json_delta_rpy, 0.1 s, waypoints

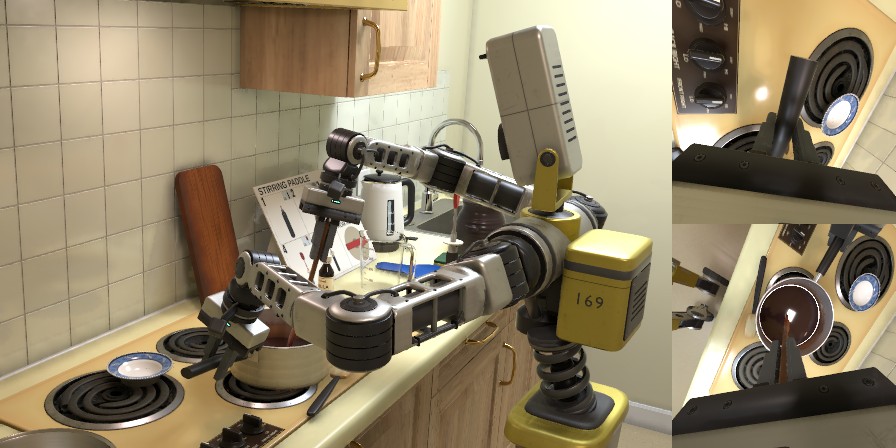R 423 156 246, 12 21 -97, 70 68 23, 9. L 465 402 93, 42 4 -91, 91 2 42, 23. Base. Camera -375 1341 673, 52 -81 -25, -83 -55 4

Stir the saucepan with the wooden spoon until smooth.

{"right": {"position": {"x": 0.2, "y": -0.6, "z": -1.2}, "rotation": {"roll": -0.6, "pitch": -0.1, "yaw": 0.1}, "grip": 0.00}, "left": {"position": {"x": -0.3, "y": -0.6, "z": 0.0}, "rotation": {"roll": -0.4, "pitch": -0.3, "yaw": 0.8}, "grip": 0.16}, "base": {"forward": -0.1, "left": 0.0, "turn_left": 0.0}}
